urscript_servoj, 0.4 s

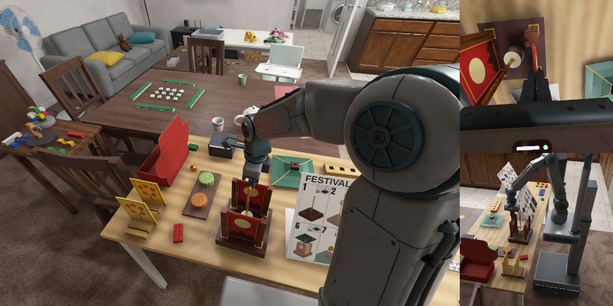R joints -15 13 14 119 -4 49 -55, 418 191 198, 0 0 -100, 100 -6 0, 2. Torso joints 510. Base. Camera 3 169 725, 70 16 -69, 23 -97 0
servoj([-0.2673, 0.2223, 0.2484, 2.0738, -0.0665, 0.8546, -0.9574])
rq_move(250)
set_torso([0.510])
set_base([0.000, 0.000, 0.0000])

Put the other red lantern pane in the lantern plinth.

servoj([-0.2693, 0.2341, 0.2472, 2.0824, -0.0713, 0.8338, -0.9524])
rq_move(255)
set_base([0.000, 0.000, 0.0002])
